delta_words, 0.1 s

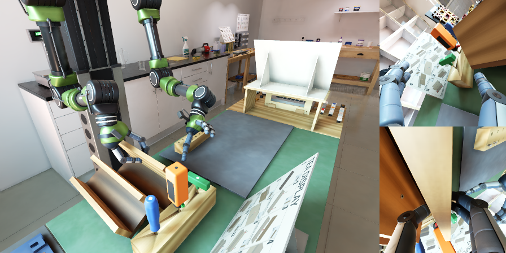R -167 392 541, 61 79 5, 58 -49 65, 8, tips 0 -11 144, 12 14 146, -12 14 146. L 18 367 568, 1 19 -98, -59 79 15, 126, tips 0 72 146, 12 -71 147, -12 -71 146. Base. Camera 534, -1 46 89, 100 1 0

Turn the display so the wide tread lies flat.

R left 15 up 8 near 16 tipaway 7 tipright 6 close 8t500538471i500466480m500466480 L right 0t500499500i500500500m500500500 B500500500
